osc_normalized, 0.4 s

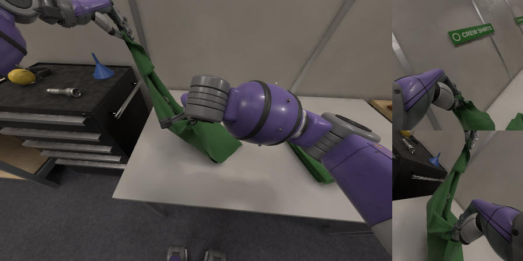R 453 49 1049, 19 -4 -98, 92 36 16, 0, tips 14 37 124, 21 50 125, 3 49 125, -12 47 122. L 620 268 1235, 42 -39 -82, -76 34 -56, 0, tips 13 -43 124, 23 -50 126, 8 -53 127, -13 -47 121. Base. Head 5 50. Camera 139 7 1364, 64 6 -77, 9 -100 0

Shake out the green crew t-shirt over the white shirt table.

[0.029, -0.349, 0.355, -0.030, -0.110, 0.117, 1.00, 0.000, 0.000, 0.000, 0.000, 0.000, 0.000, 0.000, 0.000, 0.000, 0.000, 0.000, 0.000, -0.117, -0.059, 0.300, -0.042, -0.017, 0.068, 1.00, 0.000, 0.000, 0.000, 0.000, 0.000, 0.000, 0.000, 0.000, 0.000, 0.000, 0.000, 0.000, 0.000, 0.000, 0.000, 0.000, 0.000]
